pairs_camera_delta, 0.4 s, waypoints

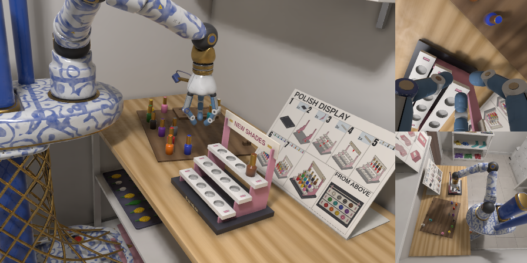R 8 -37 1115, -4 89 45, 86 -20 47, 25, tips 0 -21 146, 18 10 146, -18 10 147. Base. Camera 626, 10 -90 -42

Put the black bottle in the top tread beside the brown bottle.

position x=-72 y=-36 z=+123 rotation rx=-0.6 ry=-0.8 rz=+1.8 grip=-1 thumb thumb_x=+0 thumb_y=+0 thumb_z=+0 index index_x=+0 index_y=+0 index_z=+0 middle middle_x=+0 middle_y=+0 middle_z=+0 | base forward=+0 left=+0 turn_left=+0.0
